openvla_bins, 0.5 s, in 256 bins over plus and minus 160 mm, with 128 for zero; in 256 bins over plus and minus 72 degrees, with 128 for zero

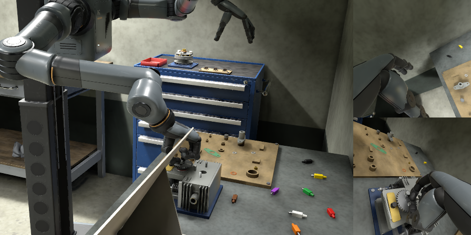R 13 119 1001, 0 93 36, 91 -15 39, 0, tips 17 35 108, 25 57 109, 6 44 75, -13 41 66. L 204 -283 1373, -4 95 32, -99 -7 7, 96, tips 17 13 122, 29 -106 123, 6 -107 125, -18 -107 121. Base. Camera 522, 4 -95 -32

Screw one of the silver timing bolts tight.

127 129 127 126 179 145 0 128 132 126 127 124 126 128 128 125 128 128 124 128 128 128 128 128 128 255 128 128 128 128 128 128 128 128 128 128 128 128 128 128 128
